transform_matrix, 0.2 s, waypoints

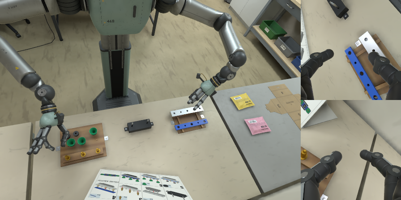R 622 -370 194, 88 7 -46, 37 -71 60, 29, tips 0 -24 145, 23 98 133, 0 22 147, -23 98 133. L 516 326 207, 8 -62 -78, -68 53 -50, 56, tips 0 38 145, 23 -103 129, 0 -36 147, -23 -103 129. Base. Camera 910 -149 972, -47 27 -84, 27 95 15
right matrix: 0.282 0.373 0.884 0.622 0.703 -0.707 0.074 -0.370 0.653 0.600 -0.461 0.194; gripper: 0.029; thumb: 0.000 -0.024 0.145; index: 0.023 0.098 0.133; middle: 0.000 0.022 0.147; ring: -0.023 0.098 0.133
left matrix: -0.726 -0.683 0.080 0.516 -0.572 0.535 -0.622 0.326 0.382 -0.498 -0.779 0.207; gripper: 0.056; thumb: 0.000 0.038 0.145; index: 0.023 -0.103 0.129; middle: 0.000 -0.036 0.147; ring: -0.023 -0.103 0.129
base: 0.000 0.000 0.000

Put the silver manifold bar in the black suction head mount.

right matrix: 0.468 0.259 0.845 0.638 0.411 -0.910 0.052 -0.363 0.783 0.323 -0.532 0.183; gripper: 0.028; thumb: 0.000 -0.025 0.145; index: 0.023 0.102 0.129; middle: 0.000 0.023 0.147; ring: -0.023 0.103 0.128
left matrix: -0.442 -0.893 0.087 0.527 -0.728 0.300 -0.616 0.355 0.524 -0.336 -0.783 0.174; index: 0.023 -0.104 0.128; middle: 0.000 -0.036 0.146; ring: -0.023 -0.104 0.128
base: 0.000 0.001 0.000
